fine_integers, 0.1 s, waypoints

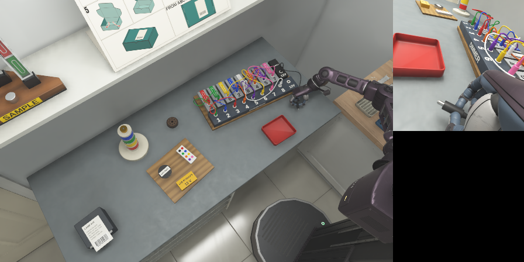R 453 -358 26, -21 29 -93, 81 59 0, 1, tips 16 28 90, 16 46 91, 5 37 54, -9 36 48, -18 35 43. Base. Camera 368 487 1261, 28 -32 -91, -77 -63 -2
45297,-35801,2615,-12706,-25013,-2310,79,1551,2841,9017,1559,4630,9137,550,3729,5368,-864,3568,4795,-1825,3481,4350,0,0,0

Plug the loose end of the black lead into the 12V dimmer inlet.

46245,-36499,8255,-12928,-26226,-1560,0,1826,5296,7274,2081,2499,7378,550,3732,5393,-874,3619,4737,-1823,3532,4296,2,14,0
